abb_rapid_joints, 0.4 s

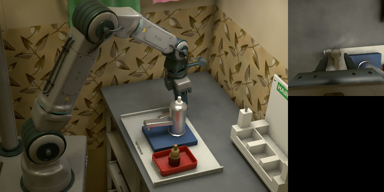R joints -20 21 15 107 -12 44 26, 496 261 903, 17 5 -98, 28 -96 0, 50. Torso joints 410. Camera 268 -1086 1853, 6 82 -56, 100 -5 3
MoveAbsJ [-20.0,21.0,15.0,106.5,-12.2,44.1,25.6], vmax, fine, tool0;
g_MoveTo 50.1;
Set_torso [410.1];

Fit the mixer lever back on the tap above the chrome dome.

MoveAbsJ [-20.4,23.1,14.3,107.2,-13.2,41.3,26.4], vmax, fine, tool0;
